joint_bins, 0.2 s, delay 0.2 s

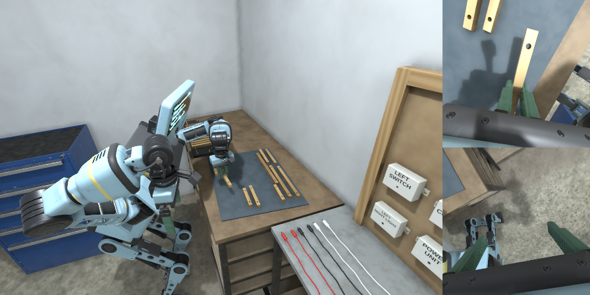R joints 66 138 1 110 144 -105 15, 272 -418 283, 0 0 -100, 0 -100 0, 110. L joints 135 17 -79 108 103 -100 21, 421 19 73, 1 0 -100, -95 -30 -1, 14. Torso joints 273. Base. Camera 429 -890 759, -1 87 -50, 100 -4 -8

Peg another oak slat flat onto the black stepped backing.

128 128 128 127 128 128 128 255 129 159 130 147 133 125 135 0 127 128 128 128
